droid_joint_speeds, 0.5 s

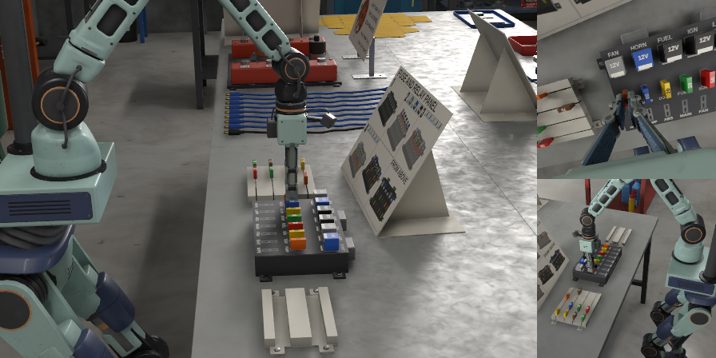R joints -10 33 2 110 -2 38 14, 482 97 873, -1 0 -100, 0 -100 0, 8. Torso joints 351. Base. Camera 387 -1618 1558, 2 93 -36, 100 -4 -3

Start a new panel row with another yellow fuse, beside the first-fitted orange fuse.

[0.01, -0.01, 0.01, 0.00, -0.01, 0.01, -0.02, 0.82, 0.000, 0.000, 0.000, 0.000]
